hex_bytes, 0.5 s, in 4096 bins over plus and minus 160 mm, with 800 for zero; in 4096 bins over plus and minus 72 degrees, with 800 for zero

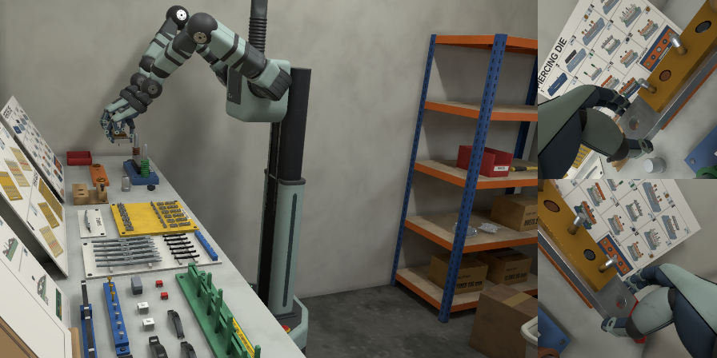R -557 311 1708, 0 100 0, -87 0 -50, 44, tips 13 10 105, 20 67 105, 6 66 105, -8 36 47. L -472 312 1519, 0 100 1, 95 0 32, 44, tips 13 -9 105, 20 -67 105, 4 -65 105, -8 -36 47. Base. Camera 470, 2 26 97, 100 -8 0

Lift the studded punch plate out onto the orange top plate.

7C9ADCB0780C800803A398008008008008008008008008008008008007B451DB058028087FEA367E57F28038008008008027FD80D8007F4801800800800
